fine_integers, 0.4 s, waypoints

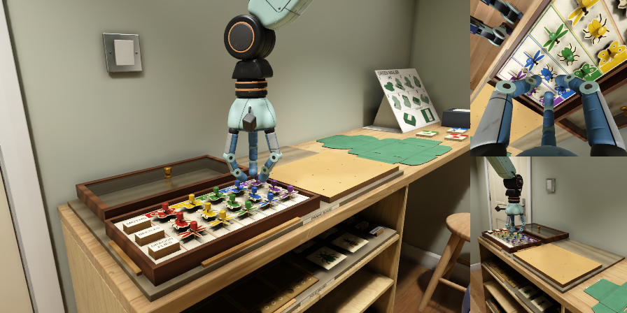R 404 145 90, -1 0 -100, 97 25 -1, 27, tips 0 -22 147, 18 11 147, -18 11 147. Base. Camera -35 561 291, 74 -62 -27, -65 -76 -3
40412,14481,8982,-19273,-24758,78,2651,0,-2151,14713,1809,1059,14704,-1832,1086,14679,0,0,0

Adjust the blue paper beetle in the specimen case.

40287,14481,6283,-19260,-24776,77,2639,0,-2203,14666,1824,1039,14653,-1859,1063,14640,1,-1,0
